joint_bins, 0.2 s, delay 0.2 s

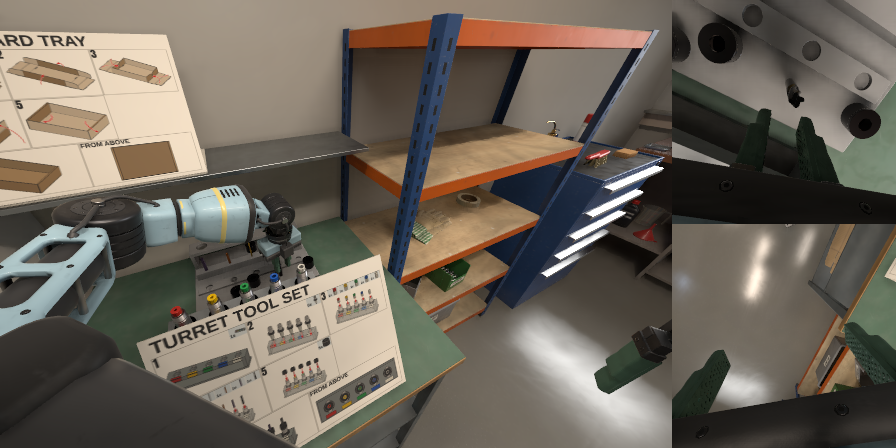R joints 91 62 -56 131 -77 111 -101, 320 -280 303, 0 1 -100, 17 99 1, 110. L joints 95 46 -102 78 -98 74 96, 543 359 80, 5 11 -99, 88 -48 -1, 26. Torso joints 503. Base. Camera 115 30 604, 76 28 -58, 34 -94 0

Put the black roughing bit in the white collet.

128 128 128 128 128 128 128 255 128 128 128 128 128 128 128 60 128 128 128 128
